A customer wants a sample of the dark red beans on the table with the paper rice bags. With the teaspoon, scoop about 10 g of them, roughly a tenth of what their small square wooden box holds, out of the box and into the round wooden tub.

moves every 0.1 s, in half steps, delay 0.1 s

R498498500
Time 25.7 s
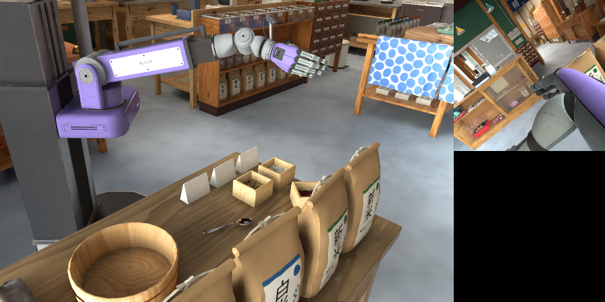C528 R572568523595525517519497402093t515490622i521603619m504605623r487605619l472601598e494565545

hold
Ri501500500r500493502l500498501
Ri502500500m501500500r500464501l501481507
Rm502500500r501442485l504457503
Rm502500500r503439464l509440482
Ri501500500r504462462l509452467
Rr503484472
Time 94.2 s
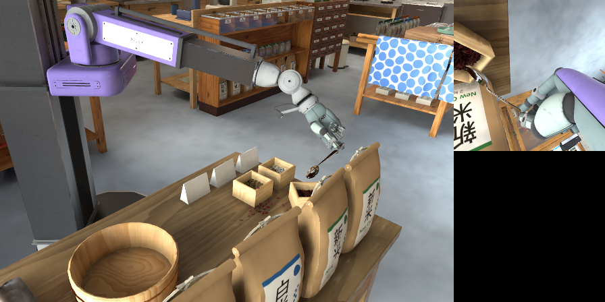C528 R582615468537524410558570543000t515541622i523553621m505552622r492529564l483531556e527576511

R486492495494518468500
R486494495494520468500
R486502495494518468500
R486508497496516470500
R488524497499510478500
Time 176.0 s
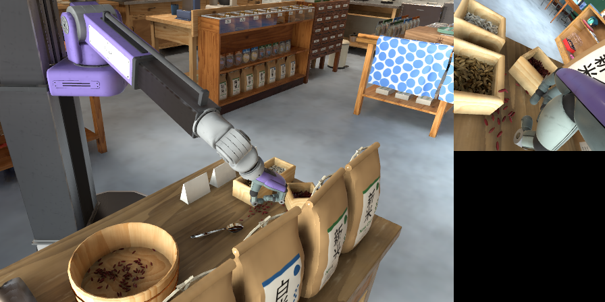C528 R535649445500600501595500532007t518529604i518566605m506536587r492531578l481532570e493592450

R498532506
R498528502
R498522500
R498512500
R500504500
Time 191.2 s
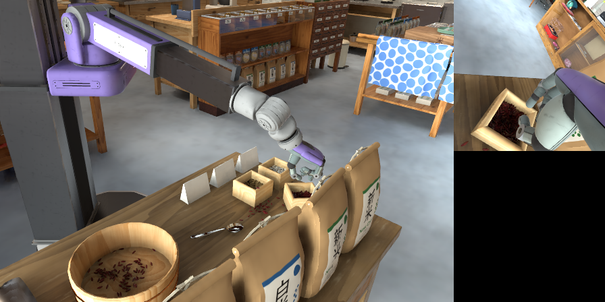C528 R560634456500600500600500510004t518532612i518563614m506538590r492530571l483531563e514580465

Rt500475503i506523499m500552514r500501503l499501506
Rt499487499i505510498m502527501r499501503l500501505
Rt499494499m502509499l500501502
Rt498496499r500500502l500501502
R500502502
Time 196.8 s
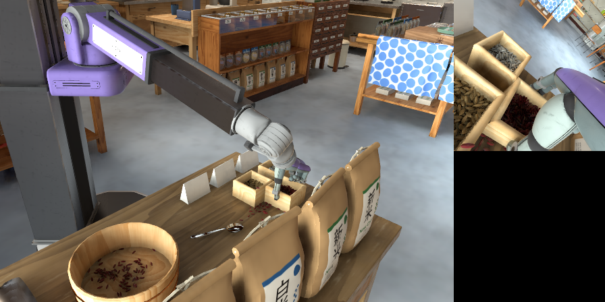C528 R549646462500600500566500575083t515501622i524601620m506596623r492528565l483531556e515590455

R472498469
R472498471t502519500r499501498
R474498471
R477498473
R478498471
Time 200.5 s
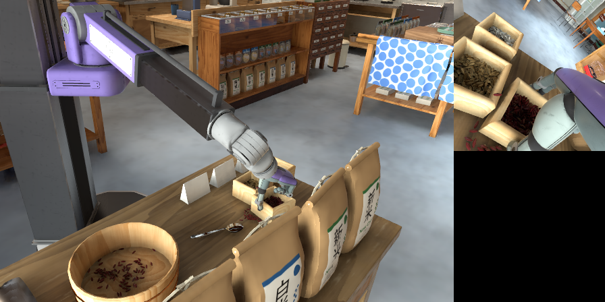C528 R539646448500600500581500559083t514500622i524601620m506596623r492529564l483531556e502590446

Rt500502500i500499500m500499500r500500499
Rt499500500i500501500m500501500r499500500l499500500
Rt499500500m500501500r499500500l499500500
Rt499500500i500501500m500501500r500500499l501500500
Rt499499500i500501500m500501500r501500500l501500500
Rt499496500i500502499m500504500
Rt500491500m500507500r500501506l500500502
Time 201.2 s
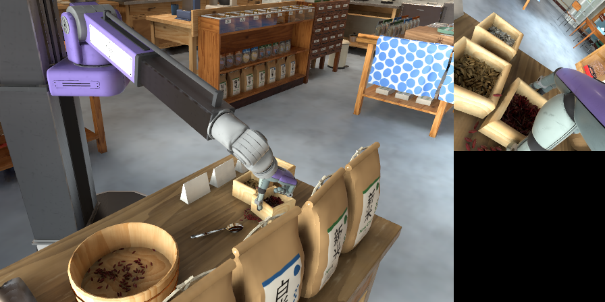C528 R539646448500600500581500559088t514498622i524603619m506598623r492529564l483531556e502590446

Rt501493500i500501500r499501507l500500507
Rm500504500r499501509l500501511
Rr499501508l499501508
Rr500500505l499501505
Rr500501503
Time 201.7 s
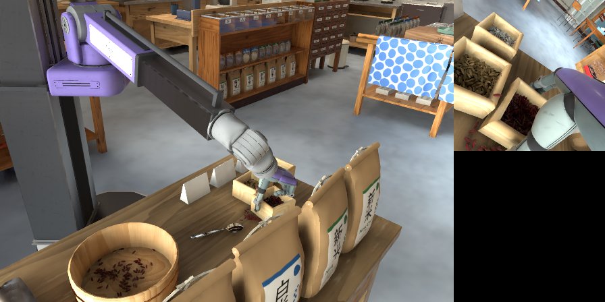C528 R539646448500600500581500559093t515490622i524604619m507605623r491530575l482532566e502590446

Rl500501505
R498494500
R498486500
R498472500
R500458502
R500452502
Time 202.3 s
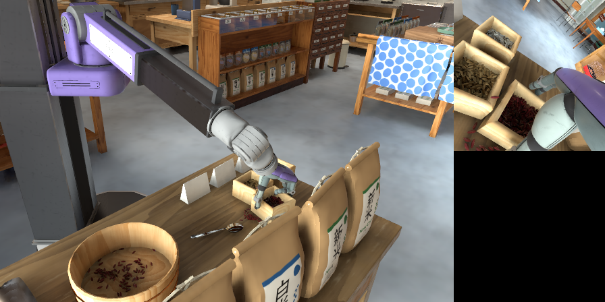C528 R539643448500600500581500559093t515490622i524604619m507605623r491531578l482532570e502588446

R500458502
R498470500
hold
hold
hold
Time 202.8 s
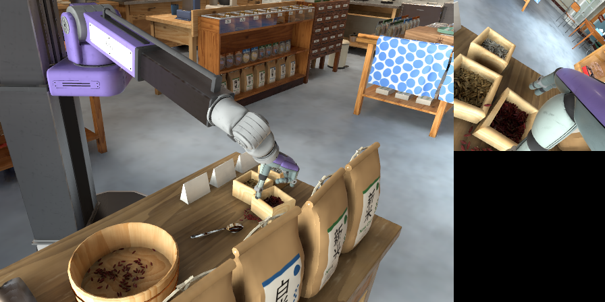C528 R539636448500600500581500559093t515490622i524604619m507605623r491531578l482532570e502581446

R496498498500504498500t500503500i500497501m500498500
R492498494500510496500t500506500i500494502m500494500
R483498491500518496500t500509500i500491503m500491500
R477498485502526494500t500510500i500490503m500489500
R471498482502534492500t500511500i500490502m500489500
R467498478502538492500t500511500i500490501m500489500
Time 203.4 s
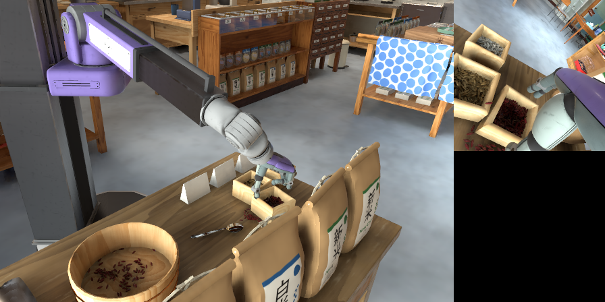C528 R537636446502600501587498549081t515499622i524595622m507596623r491531578l482532570e496582447

R467498480502538492500t500510500i500489501m500489500
R467498478501538490500t500508500i500489500m500489500
R467498480501538490500t500506500i500495500m500495500
R467498480501538490500t500505500i500497500m500495500
R467500480502538492500t500502500m500498500
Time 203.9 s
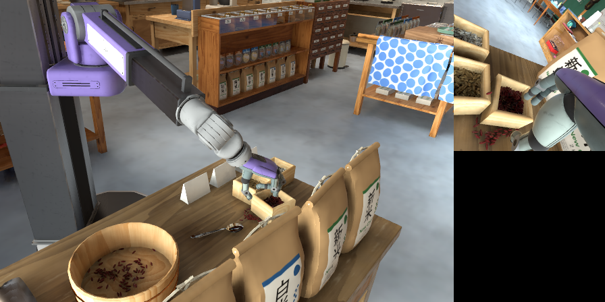C528 R529636441510599501598490519051t515513622i524579623m506580623r491531578l482532570e482583450

R467500480502538492500i500495500m500495499r500500499l501500499
R467500480502538492500t500497500i500499500m500499500r500501500l501500500
R467498478501538490500t500501500i500499500r500501500
R469498480501538490500i500499500m500499500r500499500
R469498480502538492500t500509499i499495500m500496499r500499497l501500499
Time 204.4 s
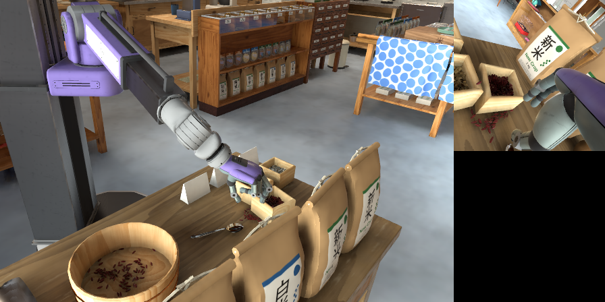C528 R522636435518598498598482487047t515514622i524577623m506576623r491532578l482532570e470585455

R469500482502538492500t500502500i499500500m500501500r500499500l500500501
R467500480502538492500t500501500i500502500m500502500
R467498480502538492500
R469498480502538492500
R469498480501538490500
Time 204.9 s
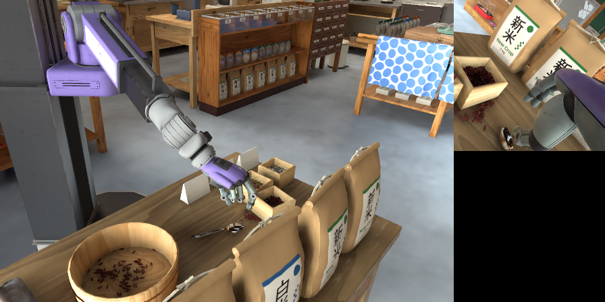C528 R514636430524597494587476457043t515519622i523577623m506577623r491531579l482532570e462587461

R469500480502538492500
R469500480502538492500
R469500480502538492500
R469500480502538492500
R469500480502538492500
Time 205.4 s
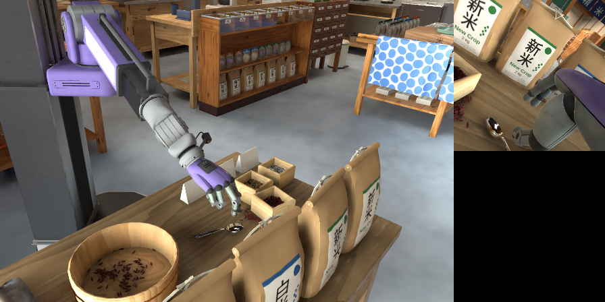C528 R507636424528595488567471431043t515519622i524577623m506577623r491531579l482532571e458589466

R469500482502540492500
R469500482502538492500
R473498481502536494500
R475498481500532494500
R481498487500526496500
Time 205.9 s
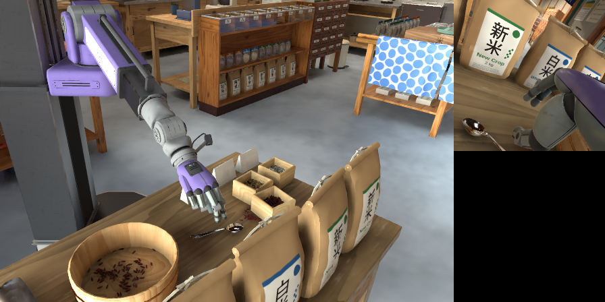C528 R500636419530593481542469415043t515519622i524577623m506577623r491531579l482532571e456591470

R485498491500518498500
hold
hold
hold
R508502506502500504500
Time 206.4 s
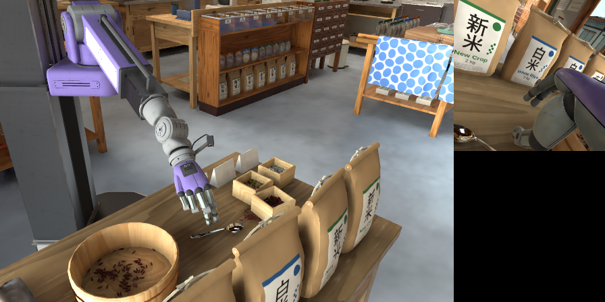C528 R496636417530593477527468409043t515519622i524577623m506577623r491531579l482532571e457591471

R519506515504500508500
R535512526509500514500
R548516533511500519500
R554518537513500521500
R552520535515500523500
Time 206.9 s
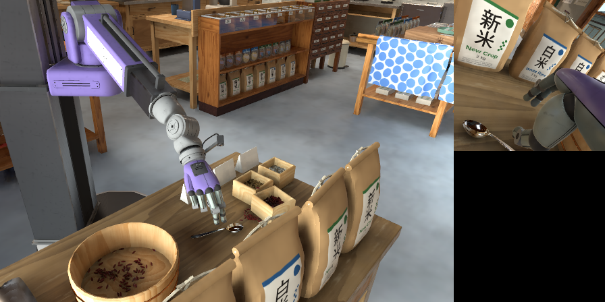C528 R502638421522596481529475408043t515519622i524577623m506577623r491531579l482532571e464590473

R548524533513500519500
R542528528511500517500
R525536519
R510540507
R500532502
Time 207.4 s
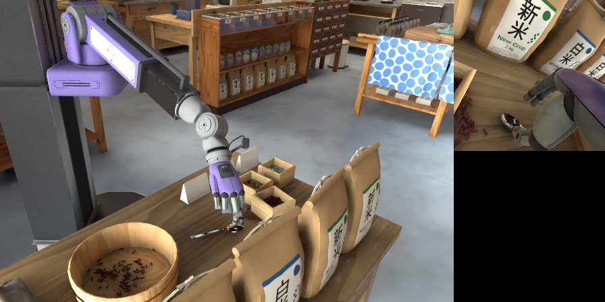C528 R512645428507599490532489406043t515519622i524577623m506577623r491531579l482532571e479591475

R498520500
R498508500
hold
hold
hold
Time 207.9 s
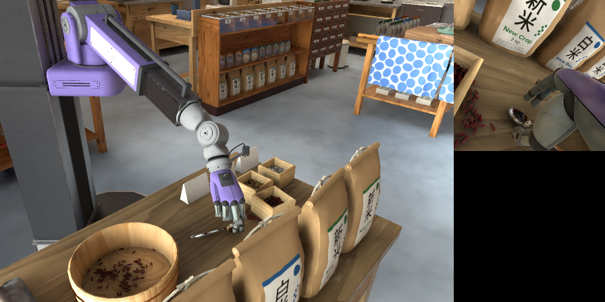C528 R512650428507599491532489406043t515519622i524577623m506577623r491531579l482532571e479595475

R500500500
R500504500
R500508500502498500500
R500510502
R500510502
R500510500
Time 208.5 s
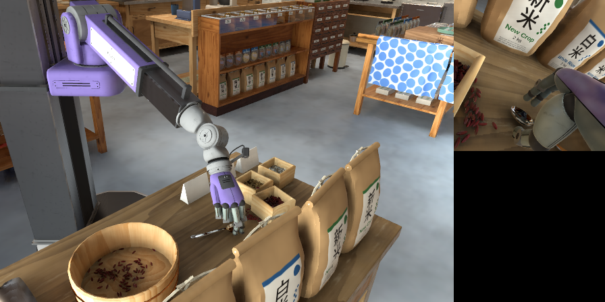C528 R512652429507599492533490406043t515519622i524577623m506577623r491531579l482532571e479597474

R498510500
R498510500
R500510502
R500498500
hold
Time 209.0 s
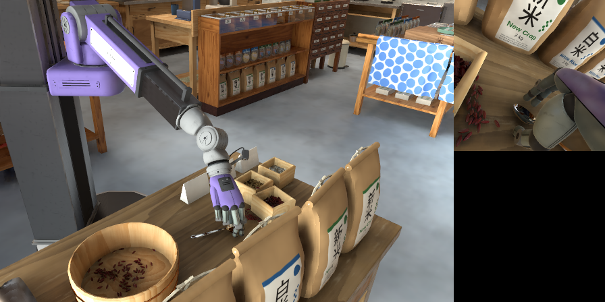C528 R512654429507599492533490406042t515520622i524577623m506577623r491531579l482532571e479598474

hold
hold
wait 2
Rt500503500i500496500m500497500
Rt500505500i500494500m500495500
Rt500505500i500494500m500495500
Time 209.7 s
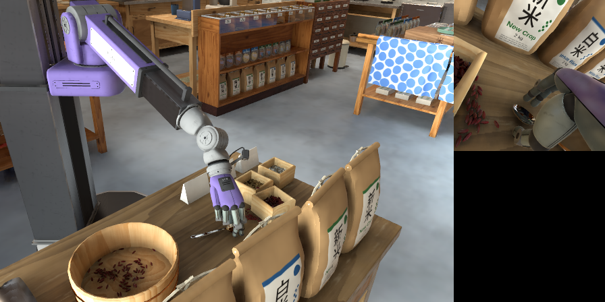C528 R512653428507599492533490406040t515520622i524575623m506575623r491531579l482532571e479598474

Rt500504500i500493500m500495500
Rt500504500i500494500m500495500
Rt500504500i500493500m500495500
Rt500504500i500493499m500495500
Rt500505500i500494499m500495500
